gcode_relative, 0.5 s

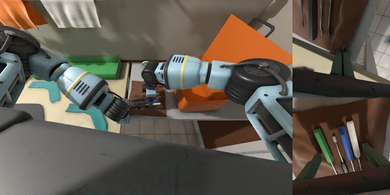R 497 38 809, 0 -1 -100, -98 -19 0, 98. L 385 152 799, 35 6 -93, -92 -17 -36, 2. Base. Head 9 57. Camera 178 11 1308, 53 9 -84, 16 -99 0

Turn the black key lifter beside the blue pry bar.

T1 G91 G1 X-0.1 Y0.3 Z-8.5 A0.0 B0.0 C0.3 S97.7
T2 G91 G1 X0.0 Y0.0 Z0.0 A0.0 B0.0 C0.0 S0.0
